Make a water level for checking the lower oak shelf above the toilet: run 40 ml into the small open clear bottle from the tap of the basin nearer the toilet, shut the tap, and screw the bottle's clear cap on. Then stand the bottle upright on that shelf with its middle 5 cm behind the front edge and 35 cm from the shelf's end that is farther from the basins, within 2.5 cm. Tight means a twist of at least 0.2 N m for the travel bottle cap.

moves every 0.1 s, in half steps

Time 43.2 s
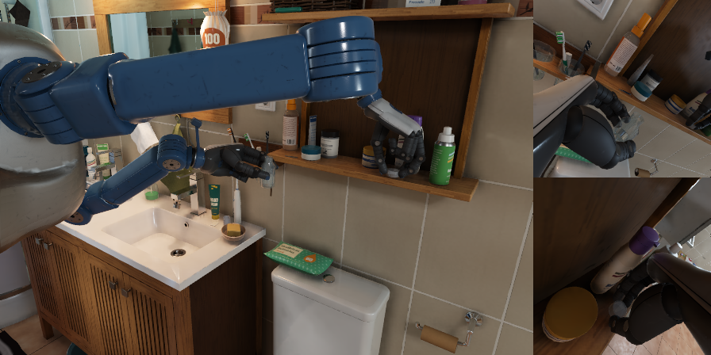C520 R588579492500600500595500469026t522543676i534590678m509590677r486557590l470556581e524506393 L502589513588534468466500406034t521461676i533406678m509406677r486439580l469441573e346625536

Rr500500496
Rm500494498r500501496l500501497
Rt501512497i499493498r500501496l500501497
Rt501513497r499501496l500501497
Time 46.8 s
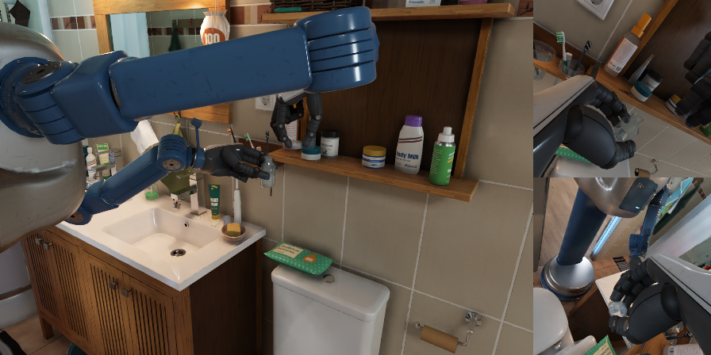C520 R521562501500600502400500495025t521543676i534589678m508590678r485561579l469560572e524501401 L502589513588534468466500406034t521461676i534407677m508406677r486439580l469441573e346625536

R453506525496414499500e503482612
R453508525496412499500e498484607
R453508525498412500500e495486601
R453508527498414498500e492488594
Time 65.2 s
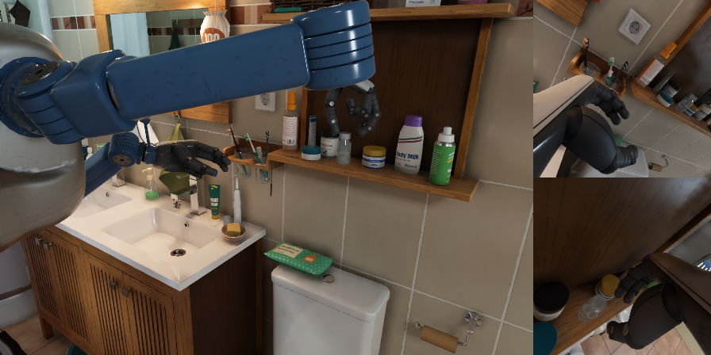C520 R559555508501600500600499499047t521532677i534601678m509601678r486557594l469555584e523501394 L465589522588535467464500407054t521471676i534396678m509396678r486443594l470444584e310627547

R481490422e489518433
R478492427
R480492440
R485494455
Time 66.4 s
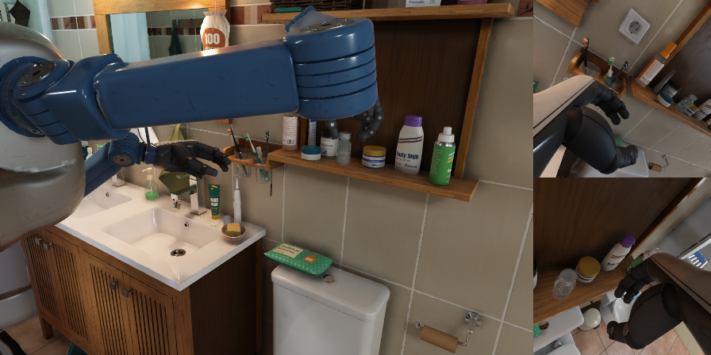C520 R555553489500600500600500498047t521532677i534601678m509601678r486557594l470555585e519507377 L465589522588535467465500407054t521471676i534396678m509396678r486443594l470444584e310627547

hold
hold
hold
hold
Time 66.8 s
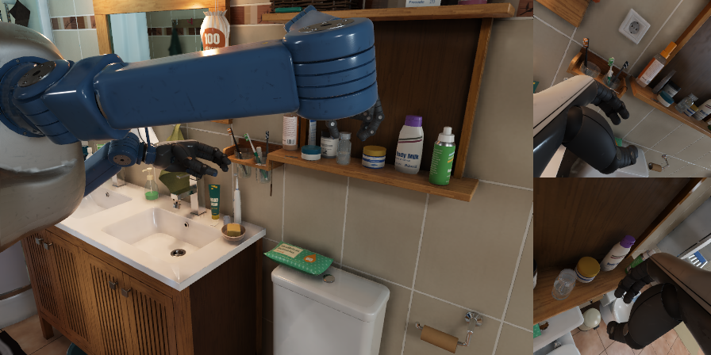C520 R555553489500600500600500498047t521532677i534601678m509601678r486557594l470555585e519507377 L465589522588535467465500406054t521471676i534396678m509396678r486443594l470444584e310627547

hold
hold
hold
hold
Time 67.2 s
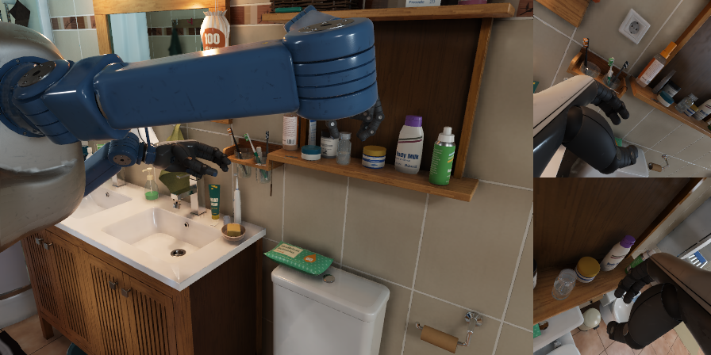C520 R555553489500600500600500498047t521532677i534601678m509601678r486557594l470555585e519507377 L465589522588535467465500406054t521471676i534396678m509396678r486443594l470444584e310627547

hold
hold
hold
hold
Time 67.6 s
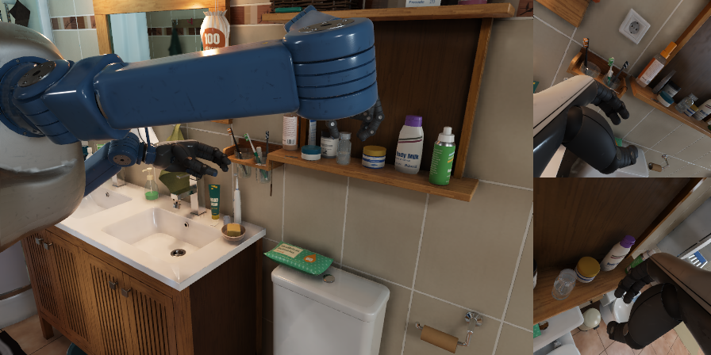C520 R555553489500600500600500498047t521532677i534601678m509601678r486557594l470555585e519507377 L465589522588535467465500406054t521471676i534396678m509396678r486443594l470444584e310627547

hold
hold
hold
hold
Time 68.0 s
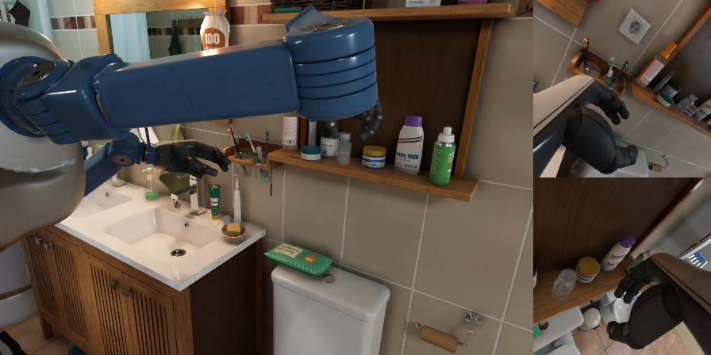C520 R555553489500600500600500498047t521532677i534601678m509601678r486557594l470555585e519507377 L465589522588535467465500406054t521471676i534396678m509396678r486443594l470444584e310627547

done
